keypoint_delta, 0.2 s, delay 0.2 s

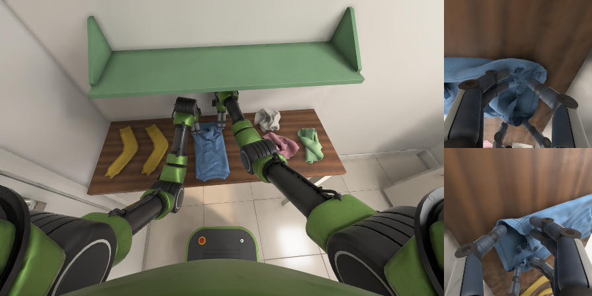R -7 690 575, -4 94 -34, 6 -33 -94, 37, tips 0 -28 146, 12 27 147, -12 27 147. L -132 698 553, 8 100 1, -12 0 99, 28, tips 0 23 145, 12 -22 146, -12 -22 147. Base. Camera 1531, 0 85 52, 100 0 0

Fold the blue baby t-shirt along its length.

R500505499501499495501502503t500499500i500500500m500500500 L501504500498501500498501500t500499500i500500500m500500500
